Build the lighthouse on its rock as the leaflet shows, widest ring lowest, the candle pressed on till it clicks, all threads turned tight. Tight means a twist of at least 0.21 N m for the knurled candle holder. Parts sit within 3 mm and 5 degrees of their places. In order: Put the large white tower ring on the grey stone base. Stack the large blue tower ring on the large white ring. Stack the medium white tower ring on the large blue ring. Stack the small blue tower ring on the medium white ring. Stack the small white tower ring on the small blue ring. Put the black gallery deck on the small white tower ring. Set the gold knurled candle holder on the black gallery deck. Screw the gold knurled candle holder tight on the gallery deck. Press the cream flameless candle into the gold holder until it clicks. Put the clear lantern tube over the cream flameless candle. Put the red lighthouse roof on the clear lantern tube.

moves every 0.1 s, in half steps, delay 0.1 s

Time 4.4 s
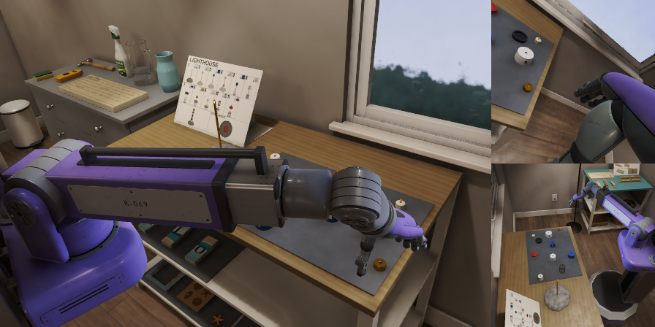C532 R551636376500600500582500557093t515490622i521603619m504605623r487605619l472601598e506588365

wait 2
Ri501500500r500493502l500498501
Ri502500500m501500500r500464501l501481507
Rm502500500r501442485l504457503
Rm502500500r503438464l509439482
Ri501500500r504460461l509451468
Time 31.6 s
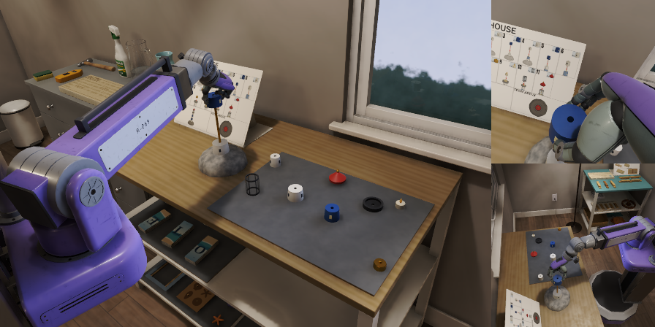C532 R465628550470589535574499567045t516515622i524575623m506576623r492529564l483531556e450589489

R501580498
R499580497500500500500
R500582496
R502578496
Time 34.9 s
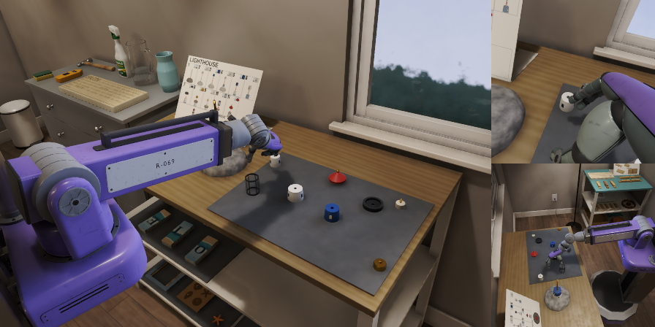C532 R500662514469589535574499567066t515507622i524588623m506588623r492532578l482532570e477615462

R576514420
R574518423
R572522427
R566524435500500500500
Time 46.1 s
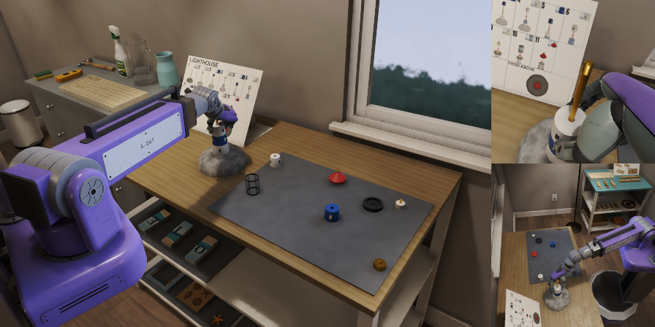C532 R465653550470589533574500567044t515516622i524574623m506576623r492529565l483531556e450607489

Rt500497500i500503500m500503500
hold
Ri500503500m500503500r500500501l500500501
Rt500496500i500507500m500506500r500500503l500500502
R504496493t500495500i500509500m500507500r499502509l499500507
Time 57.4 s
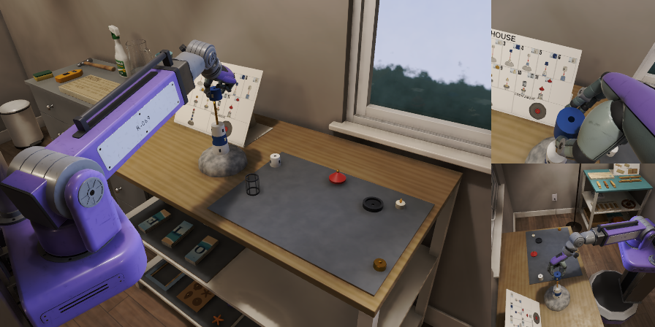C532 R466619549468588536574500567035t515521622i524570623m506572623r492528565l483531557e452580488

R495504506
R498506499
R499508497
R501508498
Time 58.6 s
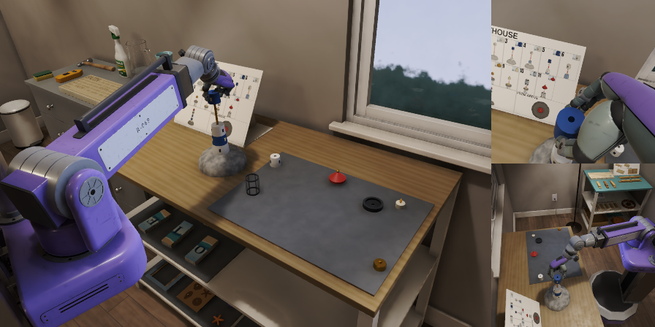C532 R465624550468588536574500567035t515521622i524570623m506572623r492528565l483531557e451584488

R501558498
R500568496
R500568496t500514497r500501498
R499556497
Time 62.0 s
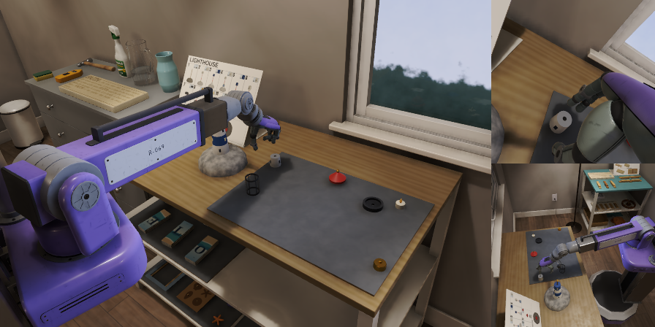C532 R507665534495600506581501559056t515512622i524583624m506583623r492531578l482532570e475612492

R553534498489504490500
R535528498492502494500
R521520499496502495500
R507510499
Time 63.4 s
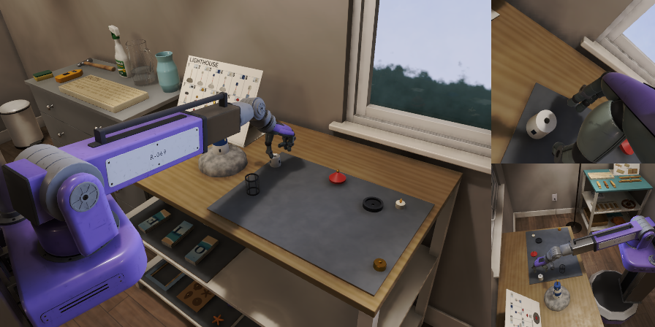C532 R516672535500600500582500557056t515512622i524583624m506583623r492531578l482532570e480618496

R483536520i500496500m500495500
R484540519i500492500
R490534511t500502500
R496522503500500500500i500501500
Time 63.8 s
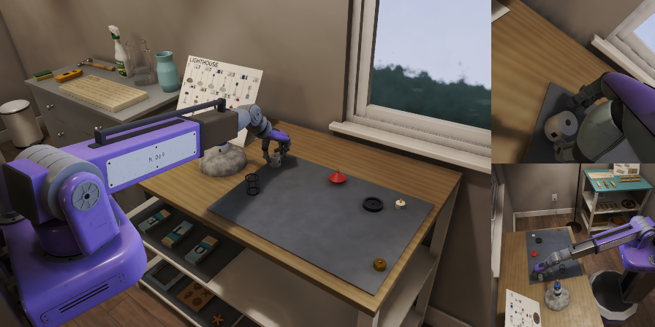C532 R513680539500600500582500557048t515516622i524579623m506578623r492531578l482532570e478624500

Rt500501500i500502500
hold
Ri500501500
R501498498
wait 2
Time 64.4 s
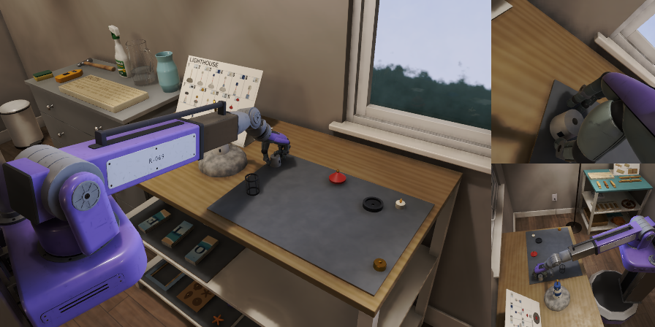C532 R513683539500600500582500557047t515517622i524581624m506578623r492531578l482532570e478627500

hold
R499498497t500502500i500504500m500498500
Rt500507499i499501500m500496500r500499497l501500498
Rt499500500i500502500m501500500r499500500l500500501
Rt500498500i500496499m500501500
Rt500497500i500497500r500501501
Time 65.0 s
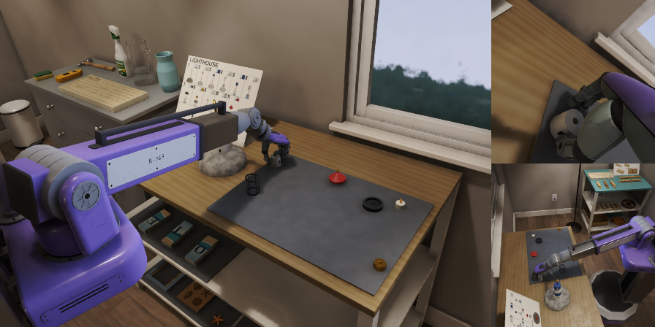C532 R512683539500600500582500557045t515519622i524583624m507577623r491531578l482532570e477627500

Rt500505499i500503500m500496500r500500499l501500500
Rt500502500i500504500m500497500r500500499l501501500
Rt500504500i500500499m500495500
Rt500503500i500499499m500495500
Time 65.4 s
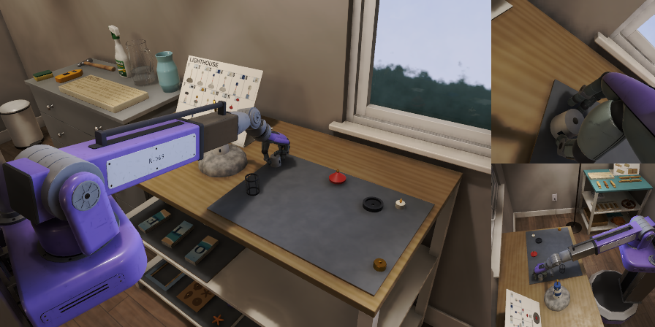C532 R512683539500600500582500557043t515521622i524584623m506574623r491531578l482532570e477627500

Rt500503500i500498500m500495500l500500501
Rt500503500i500496500m500495500
Rt500498500i500494500m500500499
Ri500496500
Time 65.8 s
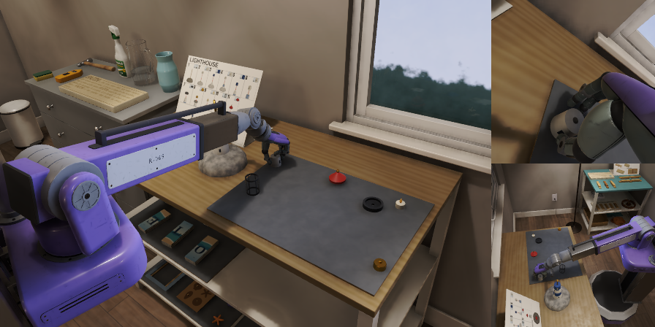C532 R512683539500600500582500557037t515523622i524580623m506570623r491531578l482532570e477627500

Ri500495500m500501500
Ri500495500
Ri500495500m500501500
Ri500495500m500501500
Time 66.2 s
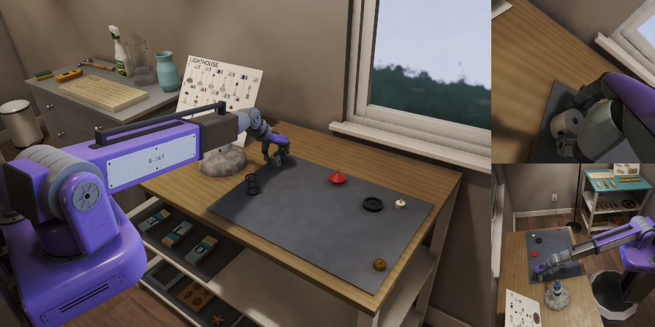C532 R512683539500600500582500557036t515521622i524574623m506571623r491531578l482532570e477627500

Ri500495500
Ri500495500
Ri500495500
Ri500495500
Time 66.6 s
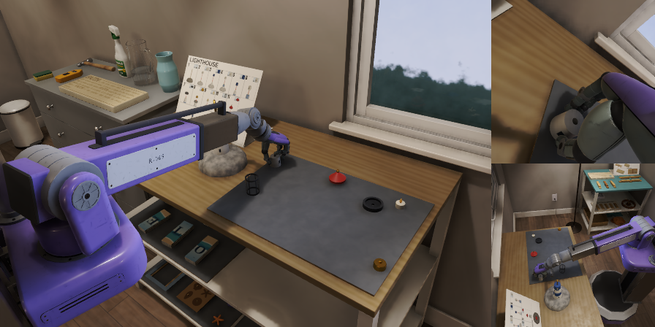C532 R512683539500600500582500557035t515521622i524569623m506572623r491531578l482532570e477627500

Rt500504500i500499500m500498500
Rt501510498i499498499m500496499r500499496l501500498
Rt501508498m500497499l502499496
Rt501507499i499495499m500497499r501499496
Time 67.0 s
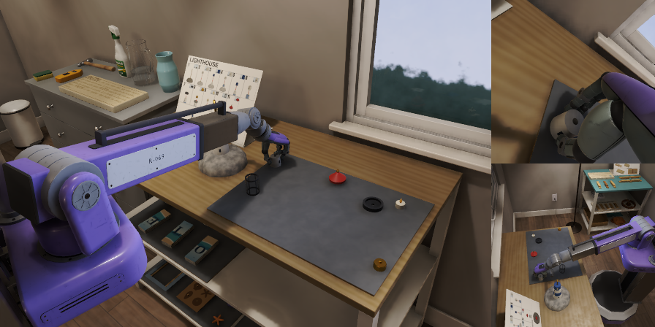C532 R512683539500600500582500557031t515523622i524569623m506570623r491531577l482532569e477627500

Rt500507499i500493499m500496499r500499496l502499496
Rt501508499i500492499r500499496l501499496
Rt501510498m500496499r500499496
Rr500499496l501500496
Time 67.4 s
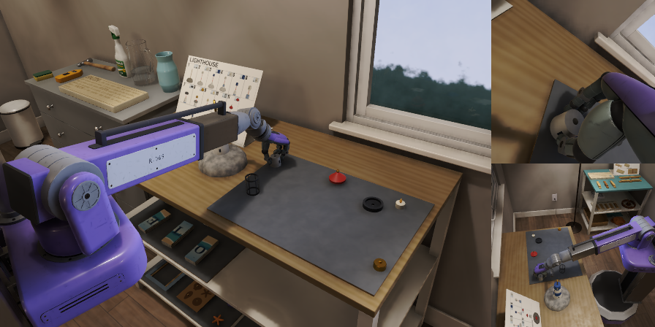C532 R512683539500600500582500557030t515523622i524567623m506569622r492530573l483530564e477627500

Rr500499496
R499488497r500499496l501500497
R496470495r500499496l501500497
R487448495
R471428494r500500496l500501498
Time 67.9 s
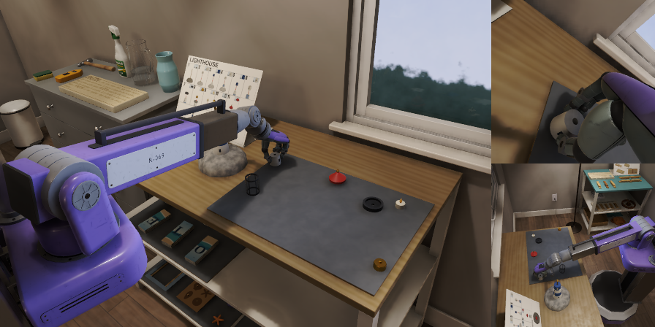C532 R512679539500600500582500557030t515523622i524567623m506569622r492528568l484530559e476622500

R457412496
R447406497
R445404498t502512497i498493498m500496499r500500497
R444406500t502514496i498492498m500495499
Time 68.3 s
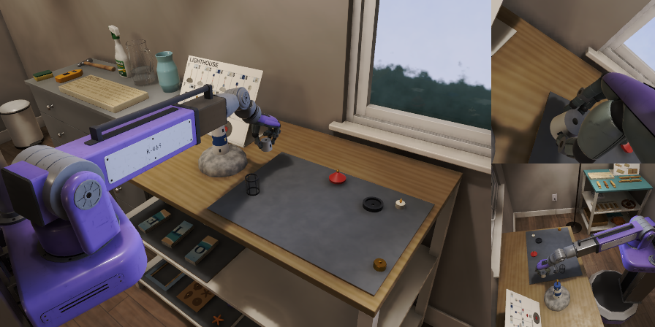C532 R502660539500600500582500557030t515523622i524567623m506568622r492528565l483531557e467606498

R443404502
R443404506
R443406509i499491498
R443406511
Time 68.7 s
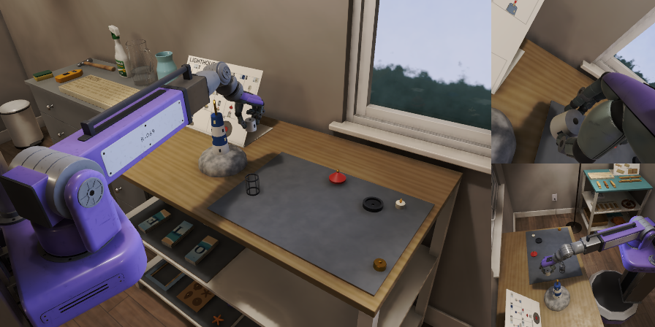C532 R492643540500600500582500557030t515524622i524568623m506568623r492528564l483531557e459593498

R439410513
R437414517
R438430520
R442452520
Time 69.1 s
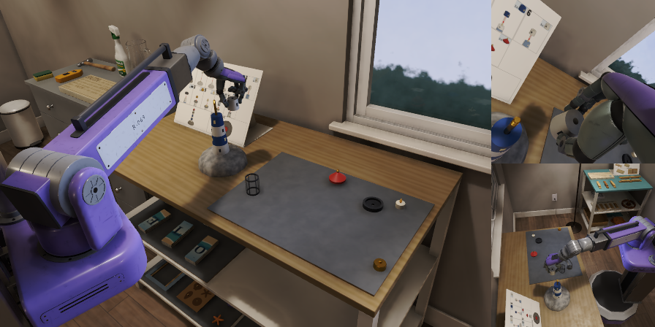C532 R477622543500600500582500557029t515523622i524567623m507568623r492528564l483531557e445575502

R450474519
R461492514
R474500507
Rt501511498i499492499m500496499
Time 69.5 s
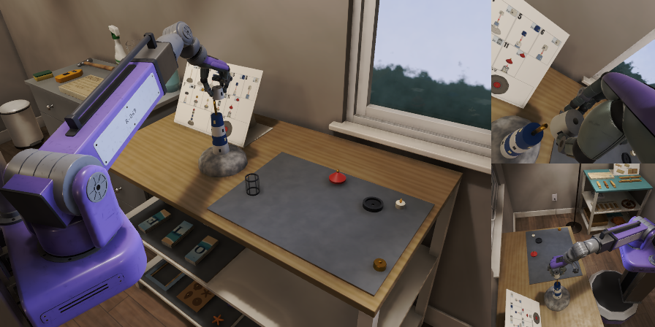C532 R468618547500600500582500557029t515523622i524567623m507568623r492528564l483531557e439573504

Rt501509498i499493499m500497499
hold
hold
R496498503
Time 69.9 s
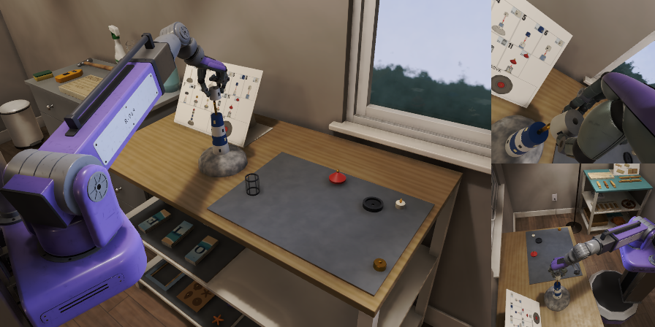C532 R467618547500600500582500557030t515523622i524567623m507569623r492528564l483531557e438573505

R494500508498500499500
R493502510
R492506507
R494506503
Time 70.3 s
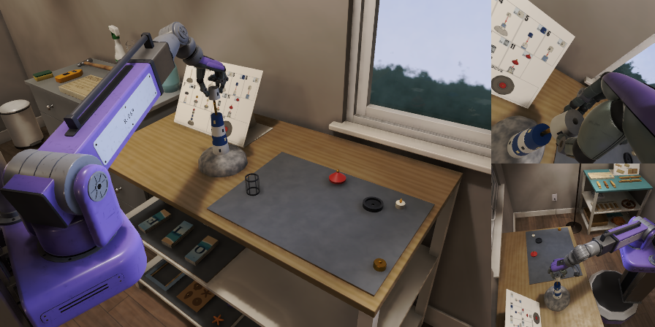C532 R465619549501600499582500557030t515523622i524567623m507569623r492528564l483531557e437573507

R498506499
R501506498
R501508498
R501508498
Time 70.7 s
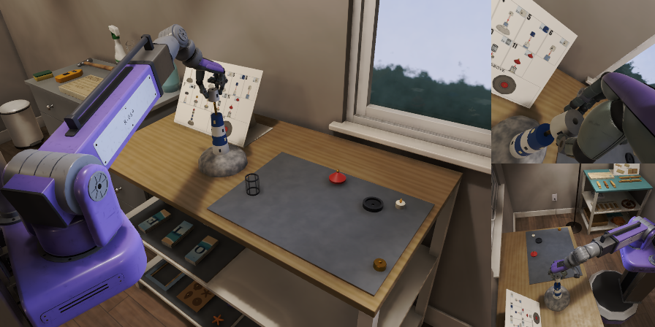C532 R465620550501600499582500557030t515523622i524567623m507569623r492528564l483531557e437574507

R500508496
R500506496
hold
hold
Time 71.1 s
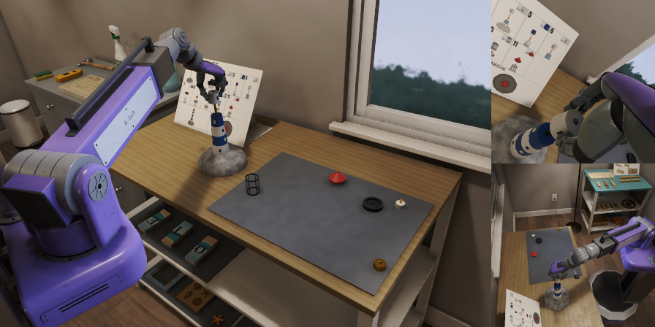C532 R465622550500600499582500557030t515523622i524567623m507569623r492528564l483531557e437576507

hold
R501516498
R499536497
R499548497
R499548497t502511498
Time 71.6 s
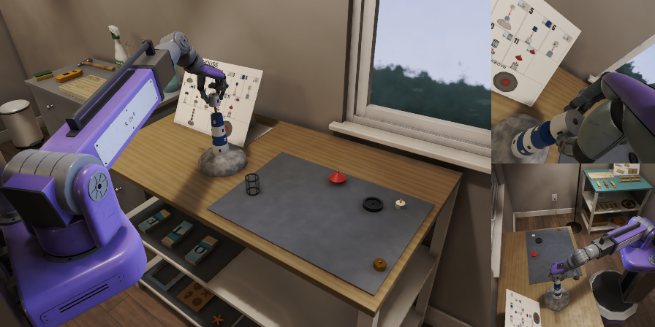C532 R465626550500600499582500557030t515523622i524567623m507569623r492528564l483531557e437579507

R502536496t502512497i499492498m499495498
R502520496t502514496i498491498
R499508497
R499502497
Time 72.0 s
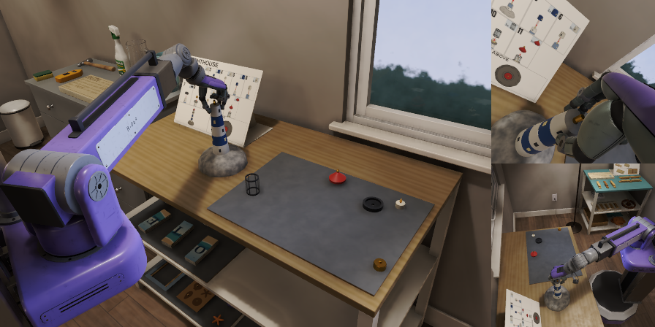C532 R465634550500600499582500557029t516524622i524568623m506568622r492528564l483531556e437586507

Rt500513497i499490498
hold
Rt500510498i499492499m500496499
R501498498t500503500i499498500m500499500r500500499
Rt501500500i499500500m500501500r500501500
R499498497t500499500i500501500r499500500
Ri500501500m500501500r500500499
Rt500499500i500501500m500501500r500500499
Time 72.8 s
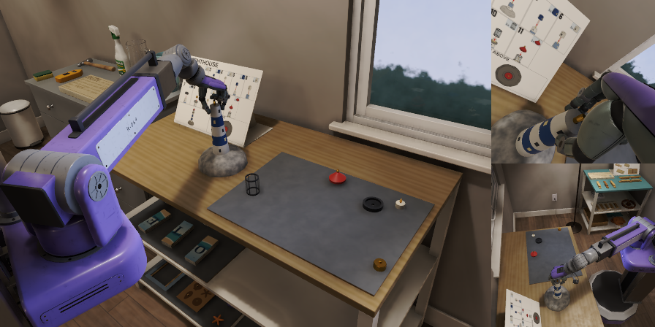C532 R465634550500600499582500557033t516522622i523570623m506570622r492528565l483531557e437586507

Rt500497500i500503500m500503500
Rm500503500
Rt500499500m500502500r500500501l500500501
Ri500502500m500501500r500500505l499501504
R502496496t499497500i500505500m500504501r499501509l500500505
R505494496t499493500i500508499m500508500l500500509
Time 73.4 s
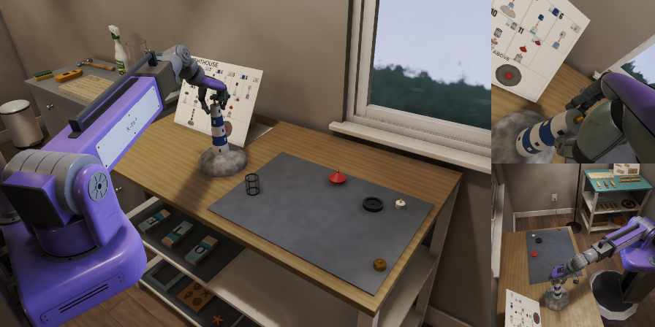C532 R465634550500600499582500557038t516520622i524574623m506573623r492528568l482532559e437586507

R510492489t499490500i500510499m501511500r499502508l500501507
R523494478t500489500i500511500m501512500r500502505l499501507
R544498462t500490500i500510500m500510500r500501503l500501502
R563504449l500500504
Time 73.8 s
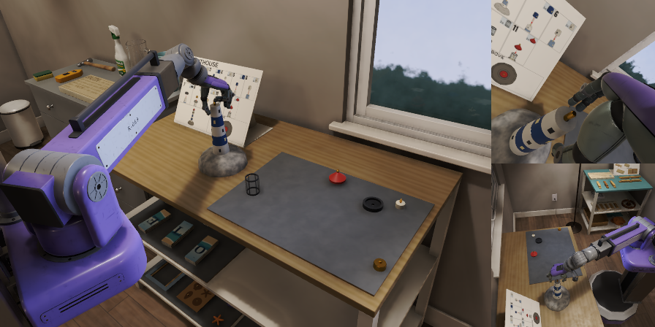C532 R470633545500600499582500557065t515508622i524588623m506587623r491531577l482532568e441585503

R575512438r500500501
R582518434l500500502
R585520432l500500502
R585520432
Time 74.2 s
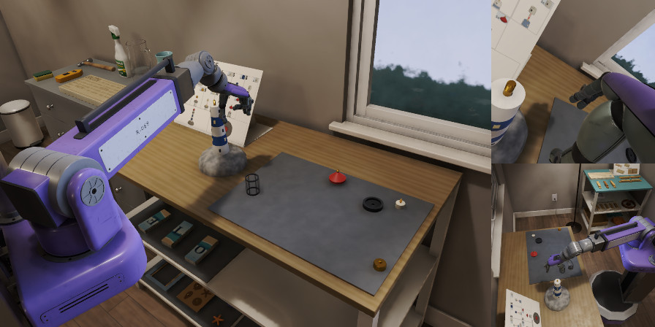C532 R485637534500600499582500557071t515505622i524590623m506590623r491531578l482532570e451588494

R584522433
R586524434
R585526436
R585526436
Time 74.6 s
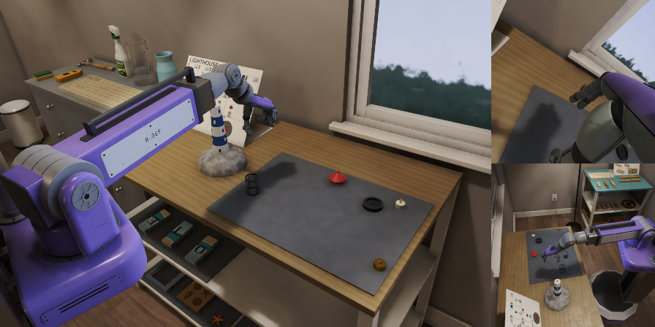C532 R505643519500600499582500557071t515505622i524590623m506590623r491531579l482532571e469593480

R585526436
R588526435
R586528439
R586530439
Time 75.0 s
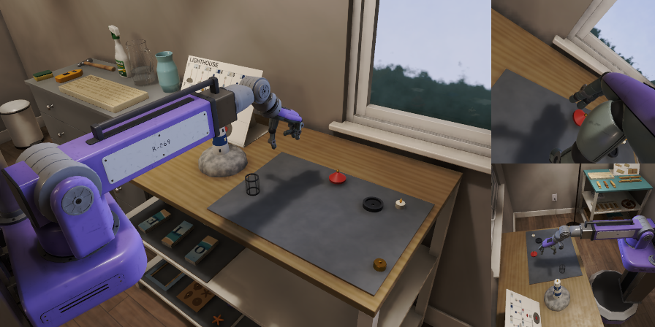C532 R524649505500600499582501557071t515505622i524590623m506590623r491531579l482532571e484598470

R585530441
R587530442
R587532442
R586532443
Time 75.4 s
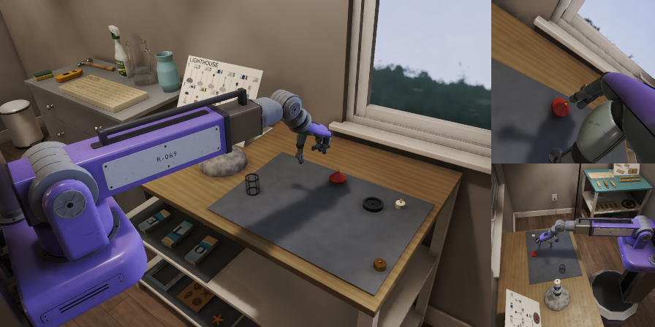C532 R540655495500600499582500557071t515505622i524590623m506590623r491531579l482532571e497602463

R586534443
R589534442
R588536444501500498500
R584536447
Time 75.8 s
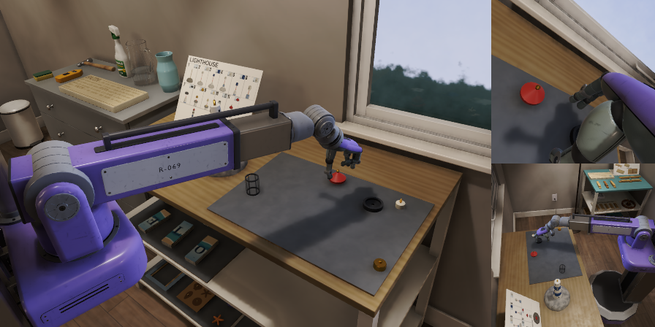C532 R559663483500600499582500557071t515505622i524590623m506590623r491531579l482532571e514609454

R581536448
R575534451
R564530459
R551524468
